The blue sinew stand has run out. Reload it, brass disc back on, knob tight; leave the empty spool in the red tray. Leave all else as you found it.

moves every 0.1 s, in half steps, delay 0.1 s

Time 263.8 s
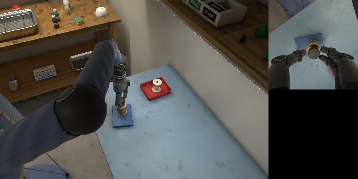C548 R483723428500600500499500600044t500466676i515533678m485532678e464601323

R499500502501410498500
R498500504501404498500e483480521
R498500504498400499500
R496498503498400499500
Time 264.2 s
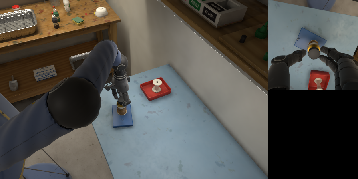C548 R483723428500600500434500575044t500466676i515533678m485532678e459595326

R498500504501400498500e479478523
R498500504501400498500
R496498503500398500500
R496500503500398500500e478480527
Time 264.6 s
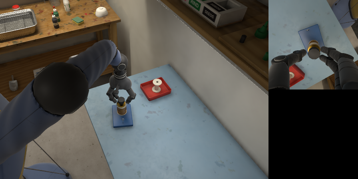C548 R483723429500600500400500509044t500466676i515533678m485532678e453588330

R498500504501396498500
R496500503501394498500e473480531
R496498503500394500500
R496498503500394500500e471482535
